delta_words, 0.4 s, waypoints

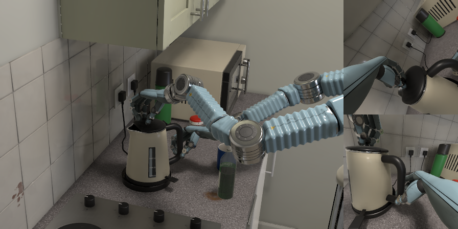R 62 855 1545, -43 82 -39, -68 -1 73, 14, tips 17 71 126, 25 99 127, 6 105 128, -11 94 122, -28 97 106. L -63 698 1490, -28 95 -13, 61 7 -79, 12, tips 17 -74 127, 26 -103 128, 6 -102 128, -11 -94 122, -28 -98 106. Camera 943, 2 41 91, 100 -4 0

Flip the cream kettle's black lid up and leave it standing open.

R right 7 down 9 away 3 tipright 1 close 14t501516494i498489497m499489498r500500500l500500500 L left 7 up 15 near 2 tipleft 1 close 12t500481493i497515496m500508497r500500500l500500500
